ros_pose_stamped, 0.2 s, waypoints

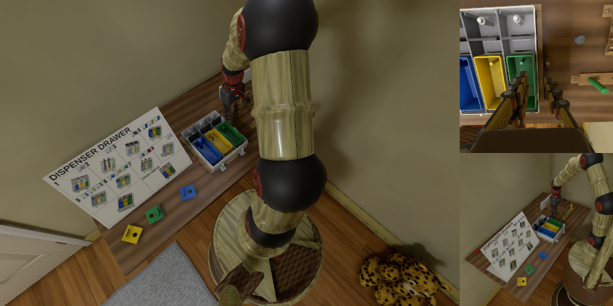R 463 -255 124, -2 1 -100, 1 -100 -1, 28. Base. Camera 25 145 857, 36 -32 -87, -66 -75 0
pose: {position: {x: 0.4634, y: -0.2553, z: 0.1237}, orientation: {x: -1.000, y: -0.003, z: 0.009, w: 0.007}}
gripper: {position: 0.0279}
base: {forward: 0.0000, left: 0.0000, turn_left: 0.000}

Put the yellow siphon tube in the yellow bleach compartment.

pose: {position: {x: 0.4535, y: -0.3251, z: 0.1248}, orientation: {x: -1.000, y: -0.002, z: 0.007, w: 0.002}}
base: {forward: 0.0001, left: 0.0005, turn_left: -0.001}
